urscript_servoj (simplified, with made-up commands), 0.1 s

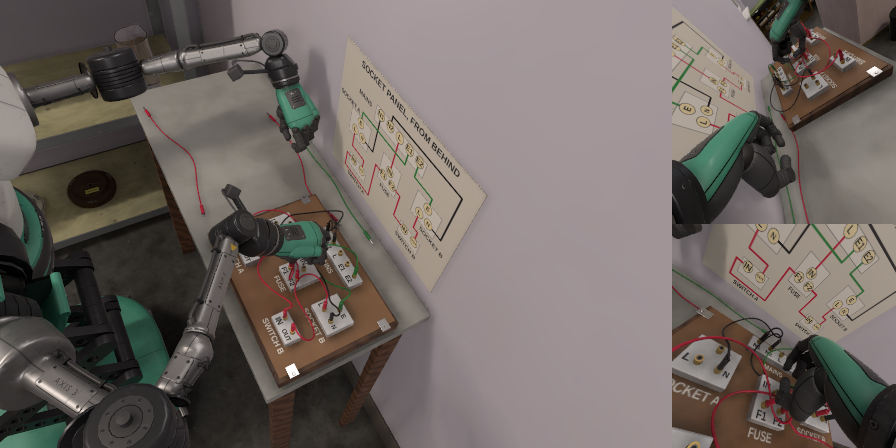R joints 131 63 -118 122 50 -64 75, 574 -225 81, 20 -6 -98, 97 -9 21, 2, tips 15 35 104, 18 62 108, 7 43 74, -10 40 66, -21 39 59. L joints 100 11 -61 40 96 -85 -58, 666 38 109, 0 1 -100, -8 100 1, 6, tips 18 -32 106, 18 -62 108, 6 -44 75, -10 -40 66, -22 -39 60. Torso joints 152. Base. Camera 312 -644 900, 35 46 -82, 87 -48 10
right: servoj([2.2871, 1.1021, -2.0560, 2.1263, 0.8688, -1.1099, 1.3163])
right: rq_move(250)
right: set_thumb([0.015, 0.035, 0.104])
right: set_index([0.018, 0.062, 0.108])
right: set_middle([0.007, 0.043, 0.074])
right: set_ring([-0.010, 0.040, 0.066])
right: set_little([-0.021, 0.039, 0.059])
left: servoj([1.7475, 0.1882, -1.0575, 0.6954, 1.6741, -1.4893, -1.0082])
left: rq_move(240)
left: set_thumb([0.018, -0.032, 0.106])
left: set_index([0.018, -0.062, 0.108])
left: set_middle([0.006, -0.044, 0.075])
left: set_ring([-0.010, -0.040, 0.066])
left: set_little([-0.022, -0.039, 0.060])
set_torso([0.152])
set_base([0.000, 0.000, 0.0000])

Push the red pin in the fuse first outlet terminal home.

right: servoj([2.2580, 1.0996, -2.0783, 2.1308, 0.8031, -1.0975, 1.3596])
right: rq_move(229)
right: set_thumb([0.020, 0.027, 0.108])
right: set_index([0.018, 0.063, 0.108])
right: set_ring([-0.010, 0.040, 0.065])
left: servoj([1.7592, 0.1707, -1.0577, 0.6601, 1.6741, -1.4936, -1.0221])
left: rq_move(241)
left: set_ring([-0.010, -0.040, 0.067])
set_torso([0.151])
